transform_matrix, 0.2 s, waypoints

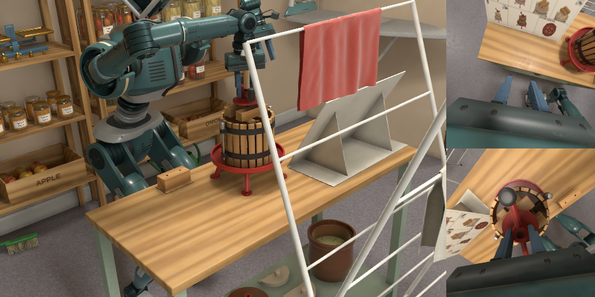R 471 -66 287, 0 0 -100, -71 -70 0, 30. L 345 316 284, 40 -11 -91, -27 -96 0, 36. Base. Camera 1204 -1293 768, -51 75 -42, 84 54 -5
right matrix: 0.702 -0.712 0.000 0.471 -0.712 -0.702 -0.005 -0.066 0.003 0.004 -1.000 0.287; gripper: 0.030
left matrix: 0.876 -0.267 0.402 0.345 -0.242 -0.964 -0.113 0.316 0.417 0.001 -0.909 0.284; gripper: 0.036
base: 0.000 0.000 0.000

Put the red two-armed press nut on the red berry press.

right matrix: 0.564 -0.826 -0.007 0.473 -0.826 -0.564 -0.016 -0.068 0.009 0.014 -1.000 0.287; gripper: 0.000
left matrix: 0.876 -0.267 0.402 0.345 -0.243 -0.964 -0.112 0.315 0.417 0.000 -0.909 0.284
